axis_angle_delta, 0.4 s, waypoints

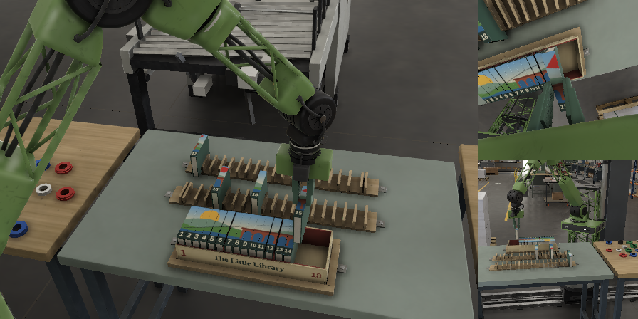R 790 -194 180, -5 -4 -100, 56 -83 0, 18. Base. Camera 199 -758 933, 48 64 -61, 77 -63 -6

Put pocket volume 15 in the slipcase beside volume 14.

position: -0.9 -0.8 -1.8; rotation: 0.01 0.24 0.97 1.7; gripper: 0.9
base: 0.0 0.0 0.0
